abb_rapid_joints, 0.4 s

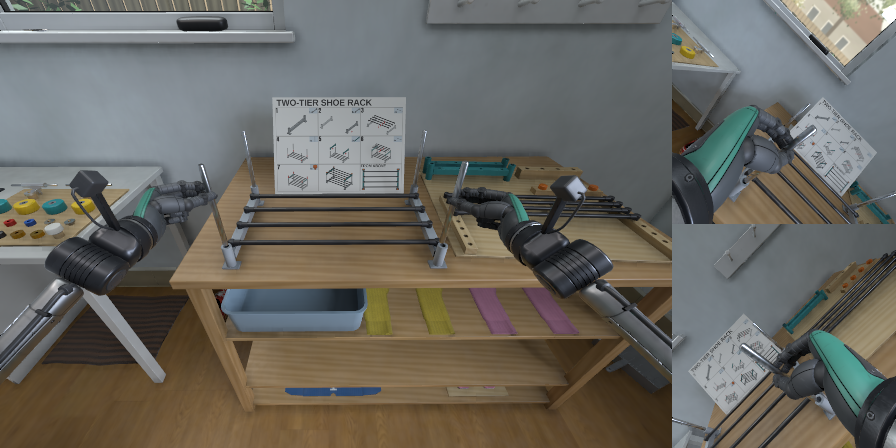R joints 22 48 -15 114 12 -33 123, 633 -240 183, 69 69 -20, 71 -71 -2, 6, tips 16 34 124, 25 55 126, 7 55 126, -10 43 56, -22 42 51. L joints 20 45 -9 115 16 -33 115, 629 248 199, 70 -69 -18, -71 -71 -1, 7, tips 14 -35 124, 24 -57 125, 6 -56 126, -10 -43 56, -22 -42 51. Torso joints 208. Base. Head 0 27. Camera 166 0 471, 80 0 -60, 0 -100 0
T_ROB_R: MoveAbsJ [22.3,48.5,-15.2,113.7,11.9,-33.1,123.2], vmax, fine, tool0;
T_ROB_R: g_MoveTo 6.2;
T_ROB_R: Set_thumb [16.2,33.6,124.1];
T_ROB_R: Set_index [25.0,54.6,125.9];
T_ROB_R: Set_middle [6.9,55.0,125.5];
T_ROB_R: Set_ring [-9.8,42.8,55.7];
T_ROB_R: Set_little [-22.0,41.9,50.6];
T_ROB_L: MoveAbsJ [19.8,45.2,-9.2,114.6,16.1,-32.8,115.1], vmax, fine, tool0;
T_ROB_L: g_MoveTo 6.5;
T_ROB_L: Set_thumb [14.4,-34.9,124.5];
T_ROB_L: Set_index [23.5,-56.6,125.0];
T_ROB_L: Set_middle [6.1,-56.3,125.9];
T_ROB_L: Set_ring [-9.8,-42.9,56.2];
T_ROB_L: Set_little [-21.6,-41.7,50.6];
Set_torso [208.2];
Set_base [0.0,0.0,0.0];
Set_head [0.1,27.0];

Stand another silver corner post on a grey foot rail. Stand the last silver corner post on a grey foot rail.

T_ROB_R: MoveAbsJ [21.6,48.7,-14.7,113.2,11.9,-32.2,123.2], vmax, fine, tool0;
T_ROB_R: g_MoveTo 0.0;
T_ROB_R: Set_thumb [18.4,51.6,117.5];
T_ROB_R: Set_index [22.4,45.8,122.6];
T_ROB_R: Set_middle [5.5,47.3,121.2];
T_ROB_R: Set_ring [-9.9,42.2,56.1];
T_ROB_R: Set_little [-21.7,41.9,50.5];
T_ROB_L: MoveAbsJ [19.6,45.2,-9.1,114.8,16.1,-32.9,115.2], vmax, fine, tool0;
T_ROB_L: g_MoveTo 0.0;
T_ROB_L: Set_thumb [15.7,-52.9,118.4];
T_ROB_L: Set_index [22.1,-48.9,122.0];
T_ROB_L: Set_middle [5.7,-46.6,121.6];
T_ROB_L: Set_ring [-10.0,-42.4,55.9];
T_ROB_L: Set_little [-21.1,-41.2,51.5];
Set_base [-0.1,0.2,0.0];
